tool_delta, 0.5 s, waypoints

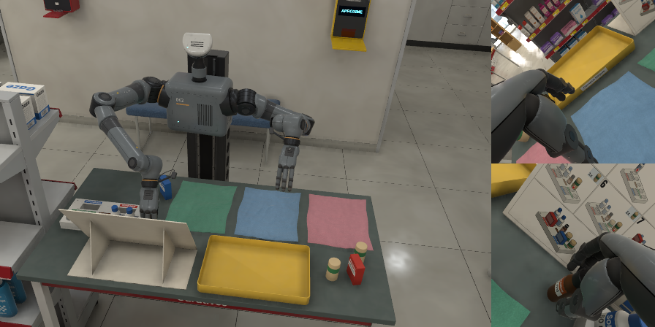R -303 1135 1297, 0 100 0, 0 0 -100, 45, tips 17 15 124, 26 77 124, 6 77 125, -13 41 67. L 191 1004 1430, 0 100 0, 19 0 98, 96, tips 17 13 122, 29 -106 123, 6 -107 125, -18 -107 121. Base. Camera 1200, 2 55 84, 100 -4 0

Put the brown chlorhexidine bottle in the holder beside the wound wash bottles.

R500500500499500501483t500509500i500492500m500488500r500500500 L500500500 B501500500
